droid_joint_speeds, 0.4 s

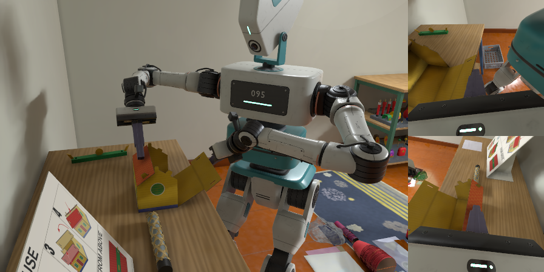R joints 108 93 -103 128 -77 50 -16, 437 -266 140, 49 52 -70, 73 -69 0, 0. L joints 77 27 -87 120 -79 48 -30, 248 -114 79, -32 -68 -65, -90 43 0, 0. Torso joints 256. Base. Camera 1148 394 579, -80 -48 -36, -52 86 1

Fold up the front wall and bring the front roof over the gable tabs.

[0.00, 0.00, 0.00, 0.00, 0.00, 0.00, 0.00, 1.00, 0.19, -0.43, 0.28, -0.70, 0.53, 0.53, -0.49, 1.00, 0.000, 0.000, 0.000, 0.000]
